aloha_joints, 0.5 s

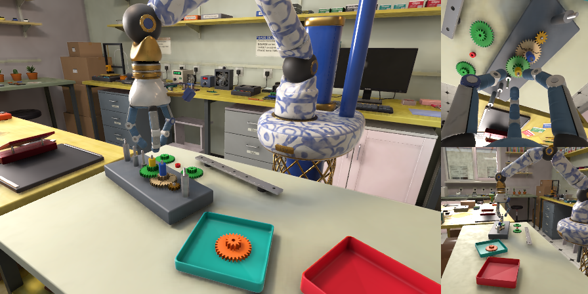R joints 10 40 -10 83 7 59 -19, 570 -156 121, -1 0 -100, 100 -5 -1, 34, tips 0 -25 147, 21 12 147, -22 13 147. Torso joints 567. Camera 945 296 327, -77 -53 -36, -57 82 1
[0.180, 0.697, -0.175, 1.442, 0.128, 1.024, -0.335, 0.24, 0.000, -0.025, 0.147, 0.021, 0.012, 0.147, -0.022, 0.013, 0.147, 0.567]

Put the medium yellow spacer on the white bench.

[0.184, 0.730, -0.170, 1.411, 0.131, 1.014, -0.339, 0.24, 0.000, -0.025, 0.147, 0.022, 0.012, 0.147, -0.021, 0.013, 0.146, 0.567]
